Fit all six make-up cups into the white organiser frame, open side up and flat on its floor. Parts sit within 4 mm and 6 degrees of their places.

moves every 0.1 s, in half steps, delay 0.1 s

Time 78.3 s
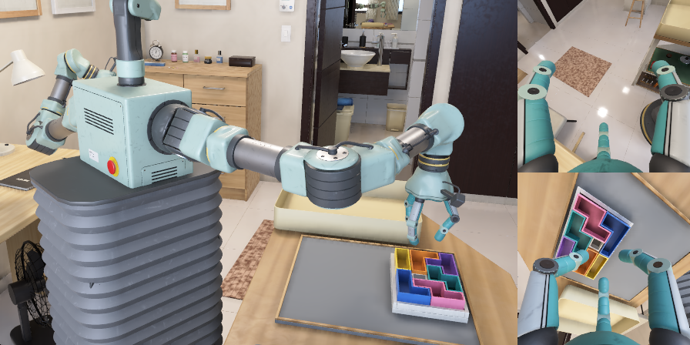C520 R589620494500600502403499523051t500466647i530517647m471517647e532574454 L390594702579556525550465421142t500582647i571459647m429459647e329616647

done
